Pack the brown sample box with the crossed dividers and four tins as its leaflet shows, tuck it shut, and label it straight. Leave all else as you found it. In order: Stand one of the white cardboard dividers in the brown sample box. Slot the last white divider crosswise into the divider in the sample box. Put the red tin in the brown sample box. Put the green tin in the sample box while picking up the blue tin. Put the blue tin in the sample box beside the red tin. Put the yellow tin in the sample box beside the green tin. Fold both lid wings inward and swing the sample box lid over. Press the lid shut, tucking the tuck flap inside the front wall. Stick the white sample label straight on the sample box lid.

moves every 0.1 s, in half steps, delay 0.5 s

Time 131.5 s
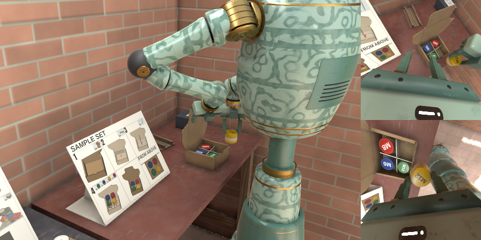C522 R556657597501600504600500497053e619582630 L519633572478573565595501532047e470562518

hold
hold
hold
R500498500
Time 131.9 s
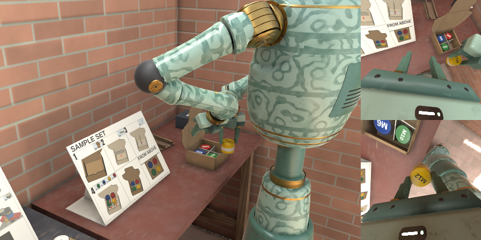C522 R551657573500600504599500514053e606582617 L518633542467572560588501548047e480562479

hold
hold
hold
hold
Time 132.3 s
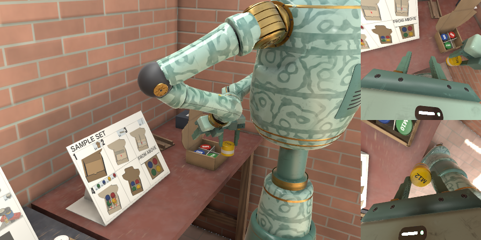C522 R550657570499600503599500517053e603582613 L518633538465573559586501550047e483562470

R500506500e500506500 L500506500e507514485
R502518499e500520500 L502520499e516536467
R500536497e500536500 L500536497e522554458
R502548499e499546498 L499548498e523562459
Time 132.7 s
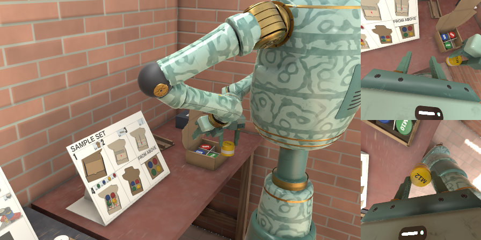C522 R550657570499600503599500517053e603582613 L518633538465573559586501550047e483562470

R500552500e499548498 L500552500e520562466
R500546500e498544501 L500546500e516556474
R502538499e498542504 L499540498e512550479
R502538499e498544504 L502540499e513552481
